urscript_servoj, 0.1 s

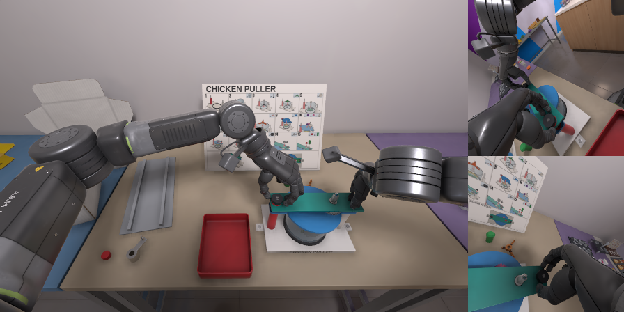R joints 114 60 -113 134 -123 89 -76, 409 -266 147, 4 -2 -100, 87 -49 5, 32, tips 14 23 124, 24 70 125, 6 70 126, -10 41 65, -22 40 59. L joints 87 20 -82 94 107 -62 -34, 392 -75 147, -1 -5 -100, 23 97 -5, 31, tips 15 -24 124, 23 -70 125, 6 -70 125, -10 -40 66, -22 -39 60. Torso joints 325. Base. Camera 87 5 544, 75 6 -66, 8 -100 0
servoj([1.9831, 1.0497, -1.9663, 2.3374, -2.1526, 1.5540, -1.3274]) # right
rq_move(170) # right
set_thumb([0.014, 0.023, 0.124]) # right
set_index([0.024, 0.070, 0.125]) # right
set_middle([0.006, 0.070, 0.126]) # right
set_ring([-0.010, 0.041, 0.065]) # right
set_little([-0.022, 0.040, 0.059]) # right
servoj([1.5148, 0.3493, -1.4338, 1.6474, 1.8721, -1.0883, -0.5858]) # left
rq_move(172) # left
set_thumb([0.015, -0.024, 0.124]) # left
set_index([0.023, -0.070, 0.125]) # left
set_middle([0.006, -0.070, 0.125]) # left
set_ring([-0.010, -0.040, 0.066]) # left
set_little([-0.022, -0.039, 0.060]) # left
set_torso([0.325])
set_base([0.000, 0.000, 0.0000])

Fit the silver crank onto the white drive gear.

servoj([2.0174, 1.0446, -1.9349, 2.3373, -2.0984, 1.5741, -1.3520]) # right
rq_move(168) # right
set_thumb([0.015, 0.022, 0.124]) # right
set_index([0.023, 0.071, 0.126]) # right
set_middle([0.006, 0.072, 0.126]) # right
set_ring([-0.010, 0.040, 0.066]) # right
set_little([-0.021, 0.040, 0.059]) # right
servoj([1.5381, 0.3578, -1.4165, 1.6588, 1.8815, -1.1055, -0.5632]) # left
rq_move(173) # left
set_little([-0.021, -0.039, 0.060]) # left
set_base([0.000, 0.000, -0.0006])
